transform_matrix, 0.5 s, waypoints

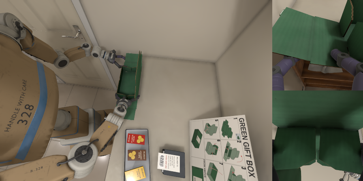R 436 112 873, 22 71 -67, -96 29 0, 126, tips 0 -80 143, 0 78 143. L 460 393 862, 84 -25 -48, -24 -97 8, 47, tips 0 32 146, 0 -31 146. Base. Camera 475 -223 1670, 3 41 -91, 99 -16 -4
right matrix: -0.192 -0.957 0.219 0.436 -0.641 0.291 0.710 0.112 -0.743 -0.004 -0.669 0.873; gripper: 0.126; thumb: 0.000 -0.080 0.143; index: 0.000 0.078 0.143
left matrix: 0.489 -0.236 0.840 0.460 -0.044 -0.968 -0.246 0.393 0.871 0.083 -0.484 0.862; gripper: 0.047; thumb: 0.000 0.032 0.146; index: 0.000 -0.031 0.146
base: 0.000 0.000 0.000

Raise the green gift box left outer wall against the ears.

right matrix: -0.191 -0.957 0.216 0.436 -0.643 0.289 0.709 0.112 -0.741 -0.003 -0.671 0.873; thumb: 0.000 -0.069 0.147; index: 0.000 0.064 0.148
left matrix: 0.354 -0.414 0.839 0.459 -0.411 -0.874 -0.258 0.383 0.840 -0.253 -0.479 0.883; gripper: 0.052; thumb: 0.000 0.034 0.147; index: 0.000 -0.035 0.147
